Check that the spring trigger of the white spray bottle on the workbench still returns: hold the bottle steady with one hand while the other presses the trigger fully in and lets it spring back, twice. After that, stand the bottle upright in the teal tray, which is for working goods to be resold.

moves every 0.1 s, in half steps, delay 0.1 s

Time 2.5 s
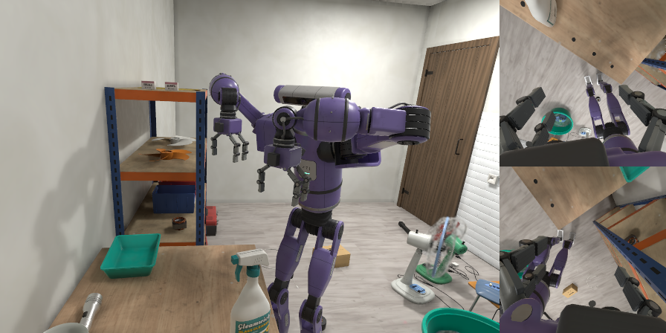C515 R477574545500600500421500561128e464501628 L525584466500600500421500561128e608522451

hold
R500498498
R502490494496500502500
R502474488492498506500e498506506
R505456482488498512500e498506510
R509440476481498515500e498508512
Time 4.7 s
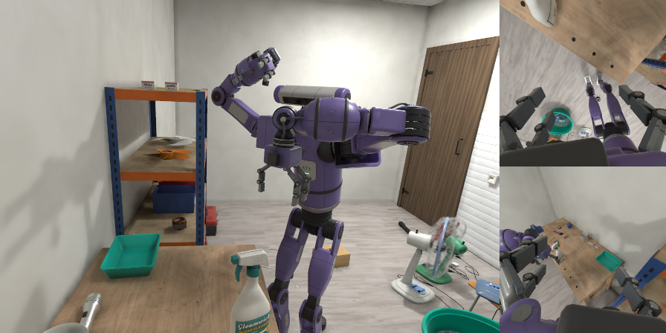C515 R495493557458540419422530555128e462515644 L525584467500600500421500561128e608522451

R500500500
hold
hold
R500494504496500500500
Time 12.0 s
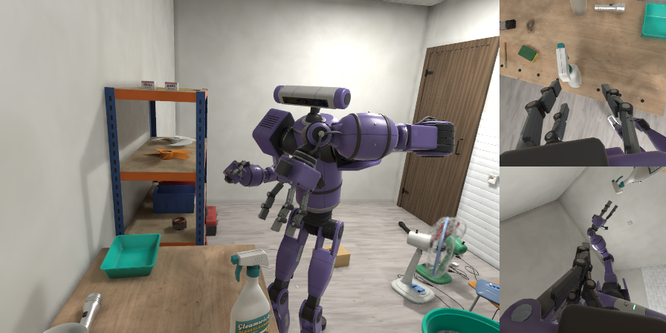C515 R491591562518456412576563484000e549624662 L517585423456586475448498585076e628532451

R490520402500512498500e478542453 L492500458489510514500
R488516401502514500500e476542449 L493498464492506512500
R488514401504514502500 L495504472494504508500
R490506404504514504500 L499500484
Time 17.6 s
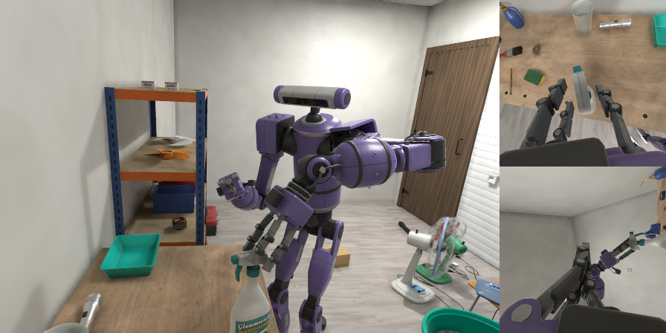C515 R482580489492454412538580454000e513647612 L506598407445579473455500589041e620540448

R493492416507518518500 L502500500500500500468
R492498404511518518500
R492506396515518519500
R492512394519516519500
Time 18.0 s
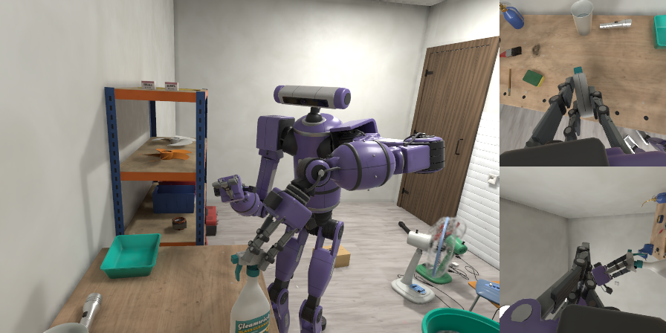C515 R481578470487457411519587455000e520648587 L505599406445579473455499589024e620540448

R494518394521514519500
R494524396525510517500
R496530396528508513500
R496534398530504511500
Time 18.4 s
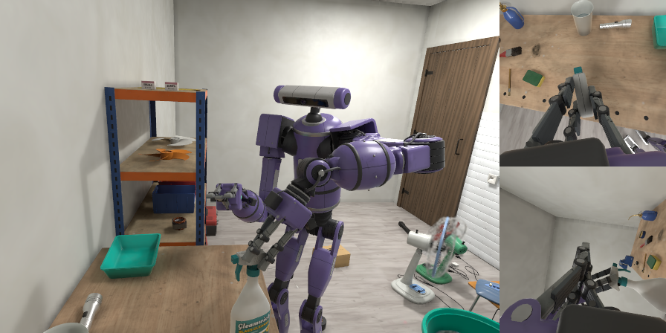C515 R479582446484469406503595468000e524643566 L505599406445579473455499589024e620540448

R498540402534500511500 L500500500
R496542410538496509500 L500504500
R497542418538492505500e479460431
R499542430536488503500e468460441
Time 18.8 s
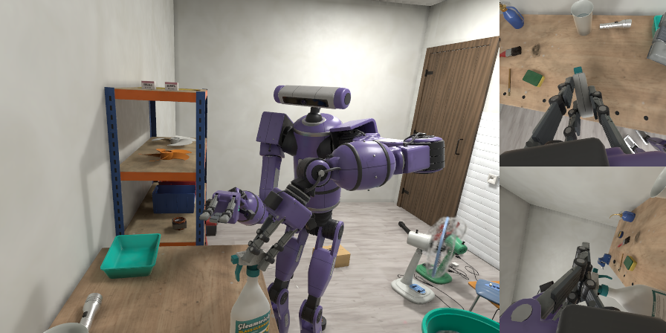C515 R478589425487491401494599492000e520634550 L505599406445579473455499589024e620541448

R500540440536484501500
R498536452534482501500
R498534462532480501500
R497532468532478499500
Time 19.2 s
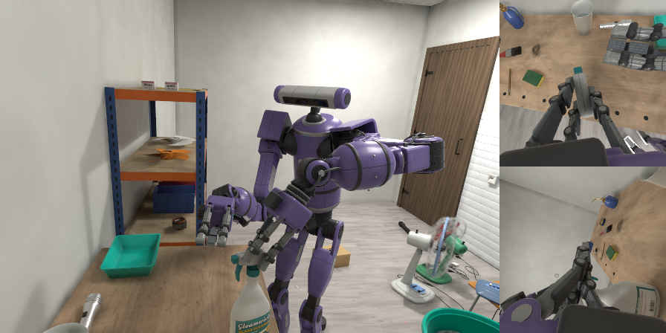C515 R478598413499516401492598516000e508626541 L505599406445579473455499589024e620541448

R499526474532476497500
R501524480530476497500e449446466
R501522486528476497500e455444466
R500520488526474497500e455440466
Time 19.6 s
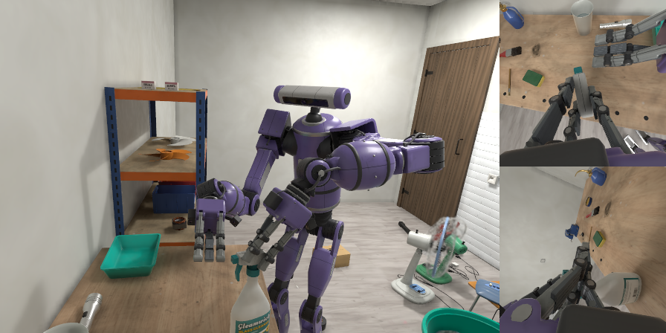C515 R479604407517537409488593536000e497614534 L505599406445579473455499589024e620541448

R503518486520478497500
R513520476
R519520471
R519520471500500500500
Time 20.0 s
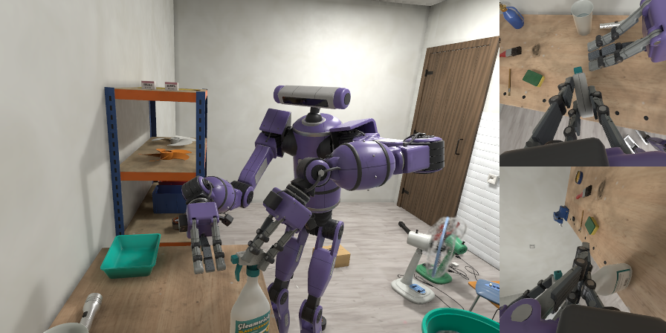C515 R480608403528547416485588544000e493606528 L505599406445579473455499589024e620541448

R513514476
R507510484
R504506490
hold
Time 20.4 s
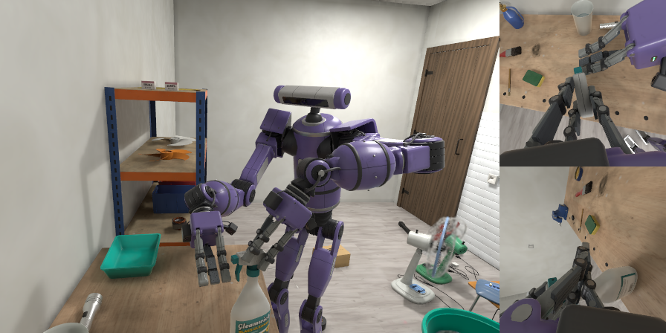C515 R483611399528547416485588544000e494604526 L505599406445579473455499589024e620541448

hold
hold
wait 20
R502500500
R516500507 L500504500
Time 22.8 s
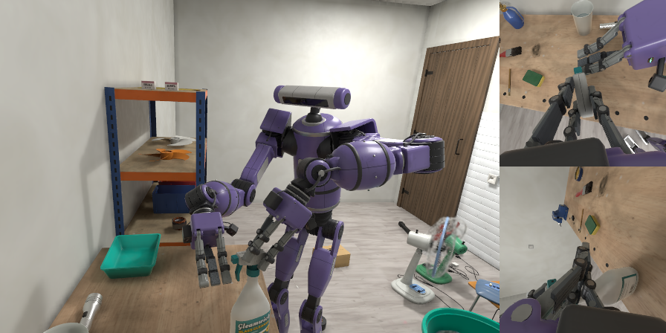C515 R483611398528547416485588544000e495604526 L505599406445579473455499589024e620541448

R529500515 L498504498
R531500515e522526511 L496504498
R530500513e520520507 L494504498
Re512512504
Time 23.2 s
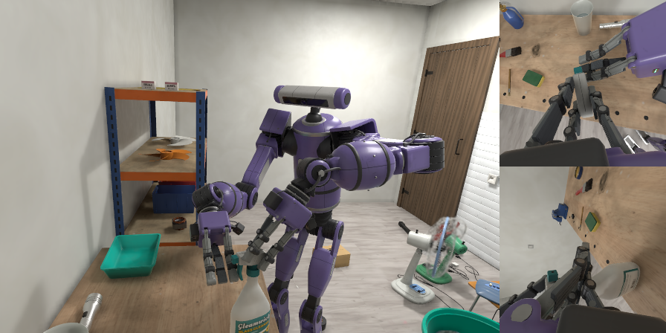C515 R488611401527547416485588544000e498609529 L505599406445579473455499589024e619541448

R514500505
hold
hold
R484498487 L498504500
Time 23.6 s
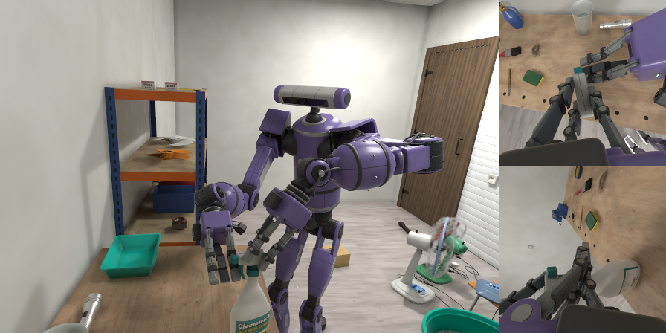C515 R488611402527547416485588544000e498610529 L505599406445579473455499589024e620541448

R463498477 L500504502
R471496481 L498504502
hold
hold
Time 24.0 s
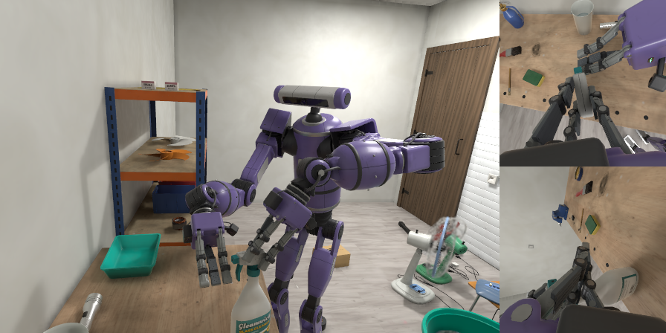C515 R483611398528547416485588544000e495604526 L505599406445579473455499589024e620541448

hold
R514502507 L498506498
R529502515 L496506498
R533502515 L494506498498500500500
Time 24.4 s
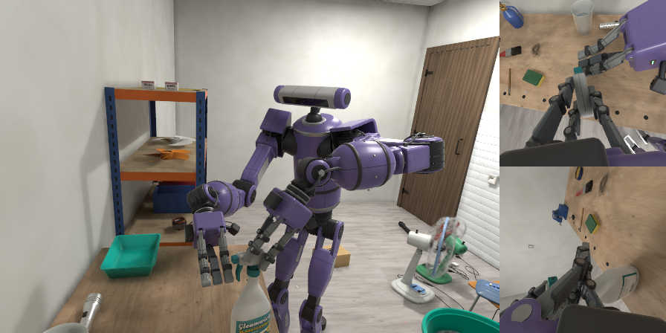C515 R486611400528547416485588544000e496607528 L505599406445579473455499589024e619541448

R528500511e518520507 L492506498
R520498507e514510501
hold
hold
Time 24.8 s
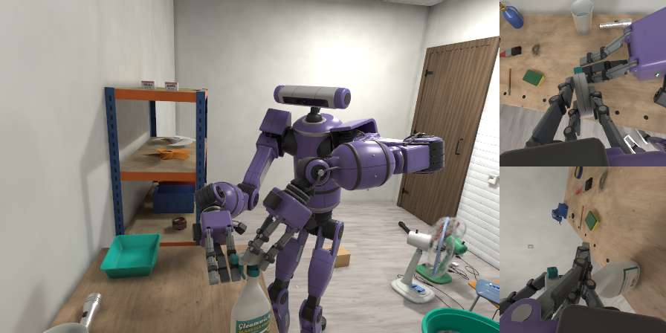C515 R488611402527547416485588545000e498609529 L505599406445579473455500589024e619541448

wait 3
R510498500
hold
hold
R514498503 L492506496
R518498503
R518498503
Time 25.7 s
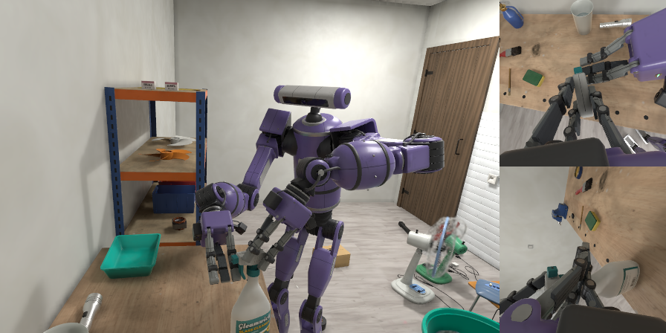C515 R489611402527547416485588544000e499610529 L505599406445579473455499589024e620541448

hold
hold
R485498485 L494506498
R459498472 L498506500
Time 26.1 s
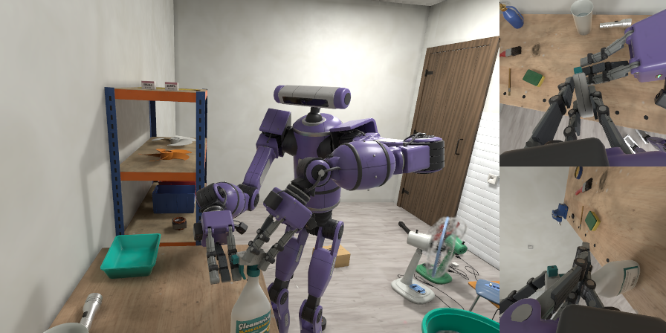C515 R487611401527547416485588544000e497608528 L506599406445579473455499589024e620541448

R467498479 L498504502
R484500493
hold
hold
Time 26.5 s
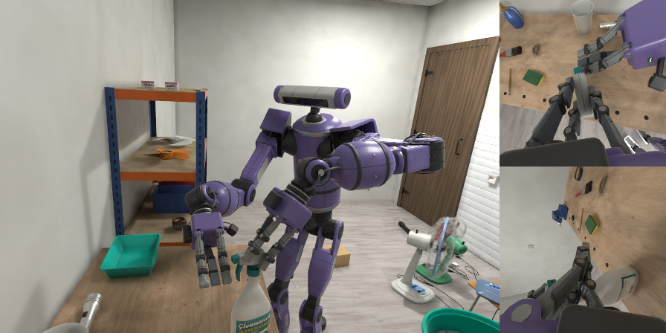C515 R483611398528547416485588544000e494604526 L506599407445579472455500589024e620541448

hold
hold
R498502498
hold
R500502498
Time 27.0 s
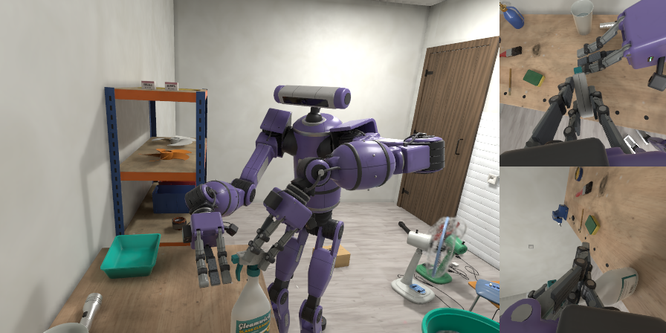C515 R483611398528547416485588544000e494603526 L506599407445579472455500589024e620541448

hold
hold
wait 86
R487496520502496494500
R478492539502492488500e483510515
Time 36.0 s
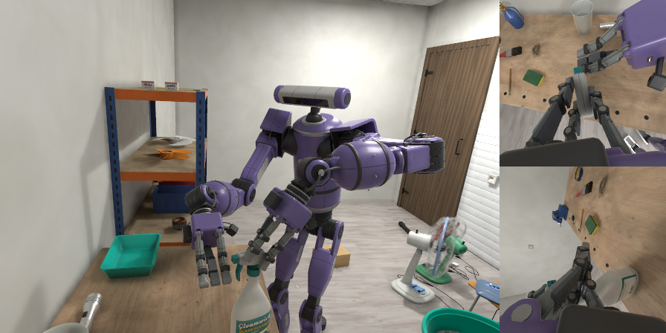C515 R482611400530547417486588545000e493604527 L506599407445579472455500589024e620541448

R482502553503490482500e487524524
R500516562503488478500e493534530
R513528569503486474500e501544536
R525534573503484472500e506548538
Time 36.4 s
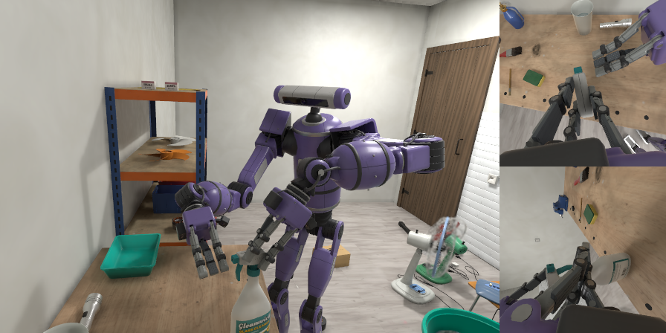C515 R481613413544543421496589546000e492611533 L506599407445579472455500589024e620541448

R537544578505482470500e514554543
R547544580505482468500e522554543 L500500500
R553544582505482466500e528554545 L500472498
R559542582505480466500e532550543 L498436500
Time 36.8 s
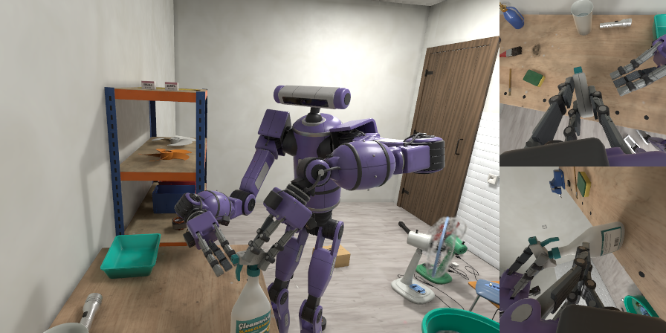C515 R491622430562533429510586549000e497623543 L506598407446579473455500589024e620540448

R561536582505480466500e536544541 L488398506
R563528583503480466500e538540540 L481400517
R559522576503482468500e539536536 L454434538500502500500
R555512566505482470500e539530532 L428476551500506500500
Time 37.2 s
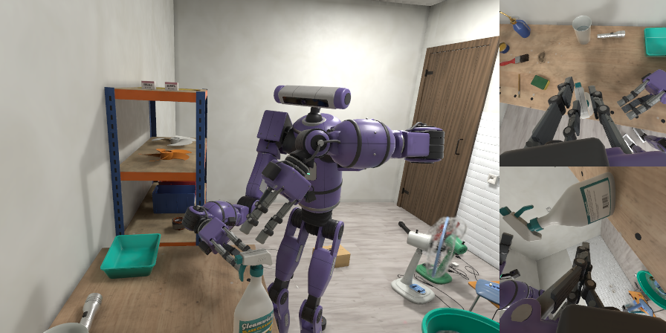C515 R504628448577518439524581554000e505633552 L501578411445579473456500590020e616533448

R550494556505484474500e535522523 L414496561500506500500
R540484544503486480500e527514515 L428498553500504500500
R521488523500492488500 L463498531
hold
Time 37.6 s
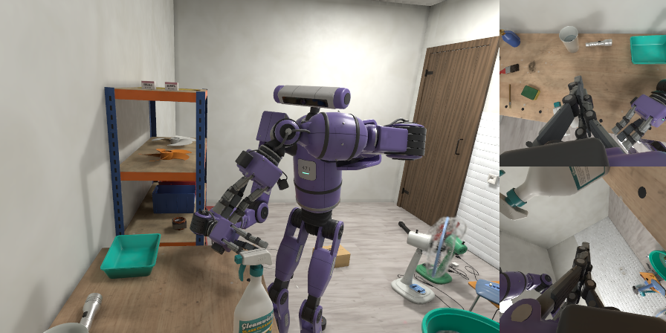C515 R512626457584508446531576558000e511636556 L486578421444579474459500591000e604532448

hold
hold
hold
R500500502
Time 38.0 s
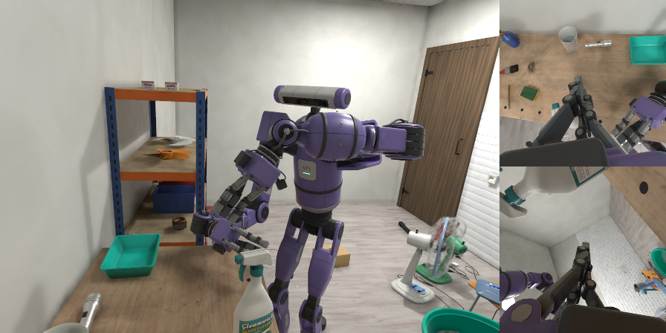C515 R512627457584508446531575558000e511636556 L486578421444579475459500591000e604532448

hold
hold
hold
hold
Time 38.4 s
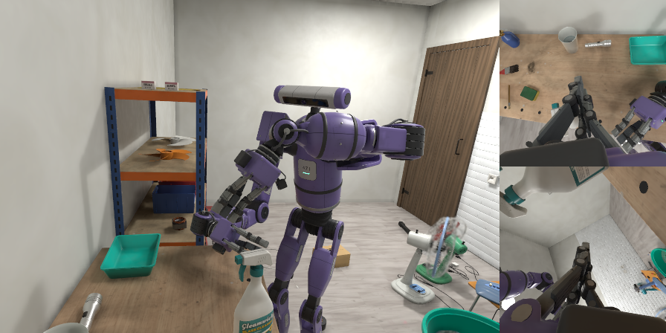C515 R512627457584508446531575558000e511636556 L486578421444579475459500591000e604533448

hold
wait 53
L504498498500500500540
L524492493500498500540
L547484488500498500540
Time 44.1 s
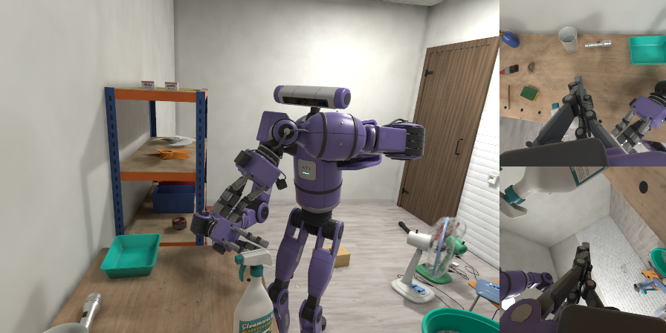C515 R512627457584507446531575558000e511636556 L487578421444579474458500591000e607532448

L567480483500496500540
L579484479500496500540
L581502477500496500540
L577522477500496500540e568502513
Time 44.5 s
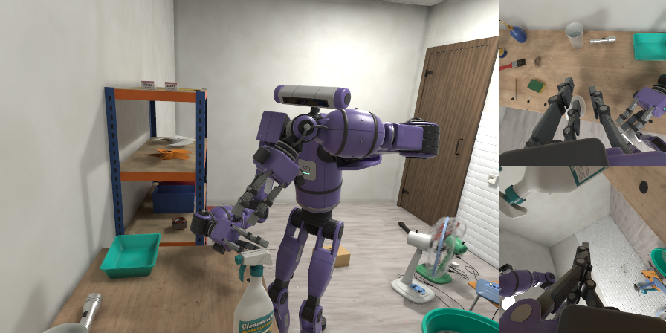C515 R512627457584507446531575558000e511636556 L502574417445579472456500590047e621531450

L565544479500496500500e558506512
L549560480e540514508
L515566481502498500500
L487564479502498500480
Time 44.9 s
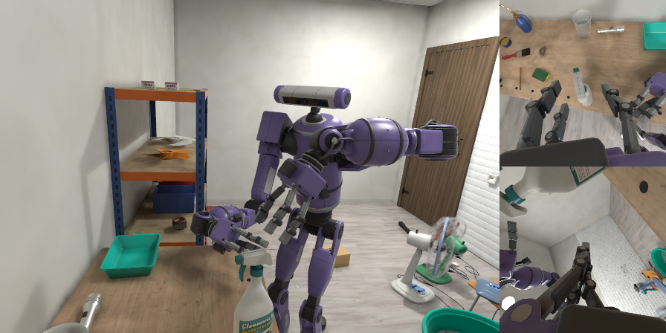C515 R512626457584508446531575558000e511636556 L515585412445578471453500589076e630534451

L471554481
L471542485
L476532487
L482524491498500500500
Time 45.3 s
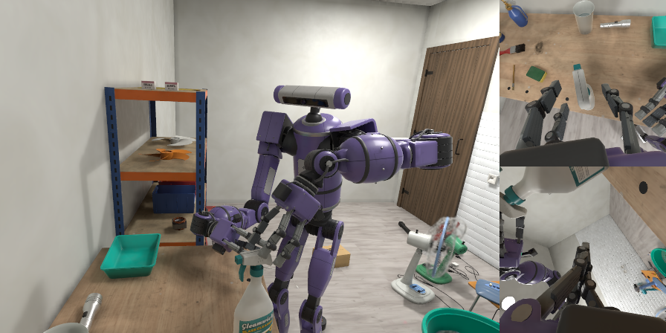C515 R512627457584508446531575558000e511636556 L509596408445579471453499588072e623539449

L490516496
hold
hold
L502498500500500500460
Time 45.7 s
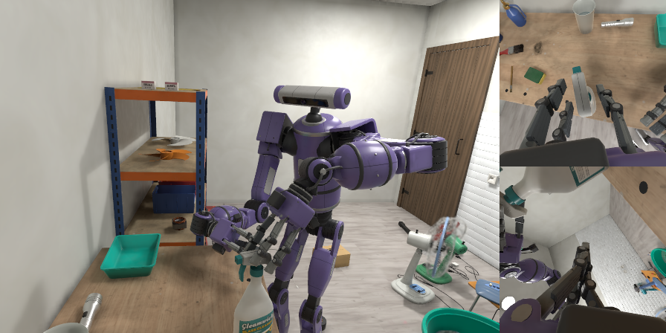C515 R512627457584508446531575558000e511636556 L508598407446579471453500588056e622540448

L500500500500500500460
L500500500500500500460
hold
L500500500500500500460
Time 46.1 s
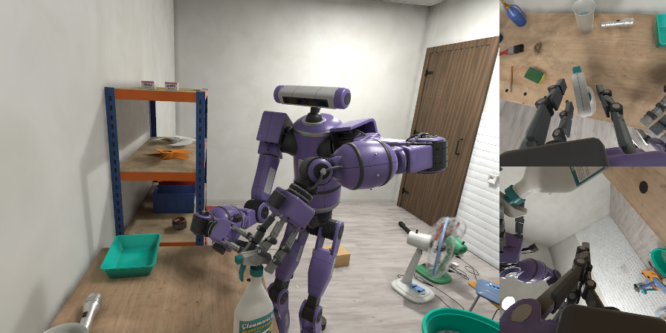C515 R512627457584508446531575558000e511636556 L508598407446579471453500588046e622540448

L500500500500500500463
hold
hold
hold
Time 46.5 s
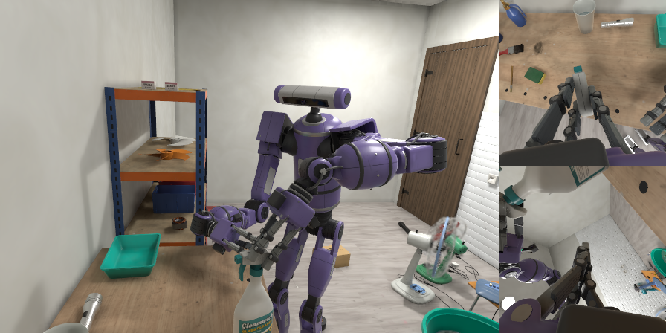C515 R512627457584507446531575558000e511636556 L508598407445579471453500588024e622540448

L500502500
L500504500
L500506500
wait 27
L500472500
L498436502e498472504
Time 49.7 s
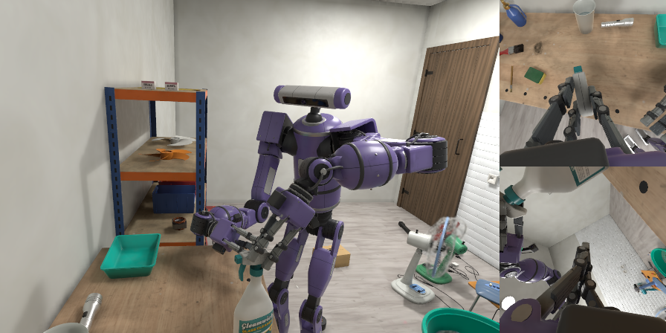C515 R512627457584507446531575558000e511636556 L508598407446579471453500588024e622540448

L488396506e492458506
L477390519e488460506
L452426538498504504500e470474501
L426466555498506504500e446488496
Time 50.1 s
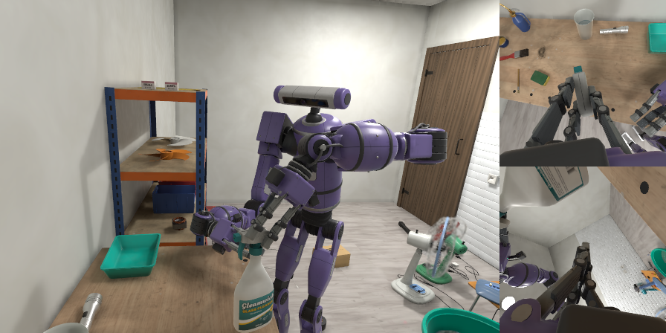C515 R512626457584508446531575558000e511636556 L505580410447580472453500588024e617533449

R498502498 L411490563500506502500e434498493
L411494565500506502500e428498495
L415496567500508502500e426498499
R502496502 L417490567500508502500e426494505
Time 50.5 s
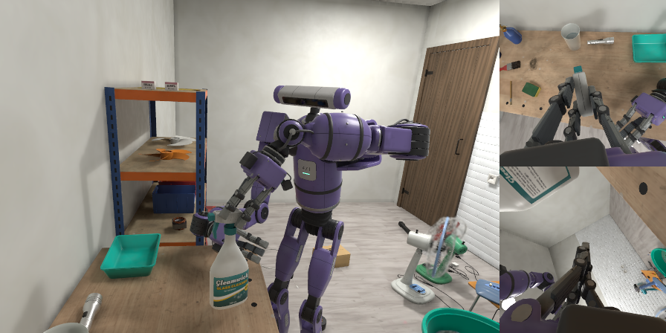C515 R512627457584507446531575558000e511636556 L485579423445579474458500591024e602532448

L417494567500506500500e420498507
L415498565500506500500e420500511
L413498565500508502500e419500515
L415492565500508502500e421498521
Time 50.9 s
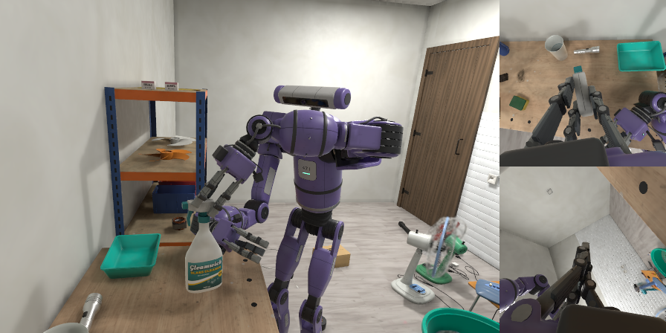C515 R512627457584507446531575558000e511636556 L466578437444579477463500593024e584532450

L417496567500506502500e417500525
L417496567500506502500e417500529
L417496565500506500500e417502535
L417496565500506500500e416502541
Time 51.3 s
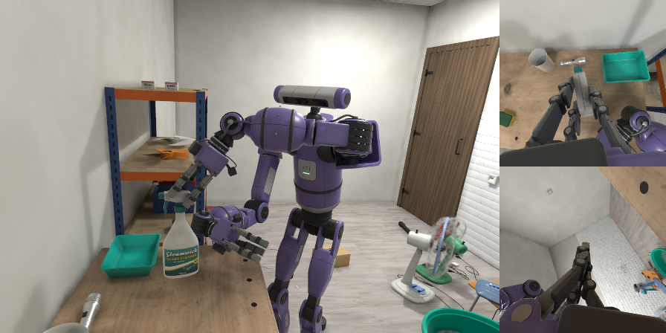C515 R512627457584508446531575558000e511636556 L447578452442579480467500595024e564533457

L415494565498508502500e420502547
L417496567498508502500e420506551
L417496565500506502500e420506559
L417496565500506502500e421510565
